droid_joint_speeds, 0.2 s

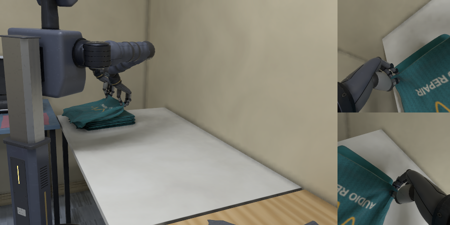R joints 92 12 -117 90 63 -77 121, 560 -47 132, -8 5 -100, 83 -56 -10, 2, tips 15 42 123, 18 59 126, 5 58 125, -13 52 122, -28 53 109. L joints 85 27 -108 62 95 -38 2, 685 140 133, -8 5 -100, -82 56 9, 2, tips 20 -40 124, 29 -56 126, 4 -57 126, -13 -49 122, -27 -51 109. Torso joints 770. Base. Camera -1016 -1005 603, 89 37 -27, 40 -92 5

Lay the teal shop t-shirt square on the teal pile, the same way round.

[-0.08, 0.04, -0.01, -0.15, -0.01, 0.12, -0.13, 1.00, 0.000, 0.000, 0.000, 0.000, 0.000, 0.000, 0.000, 0.000, 0.000, 0.000, 0.000, 0.000, 0.000, 0.000, 0.000, -0.11, -0.18, 0.07, -0.32, 0.11, -0.07, -0.19, 1.00, 0.000, 0.000, 0.000, 0.000, 0.000, 0.000, 0.000, 0.000, 0.000, 0.000, 0.000, 0.000, 0.000, 0.000, 0.000, 0.000, 0.000, 0.000, 0.00]
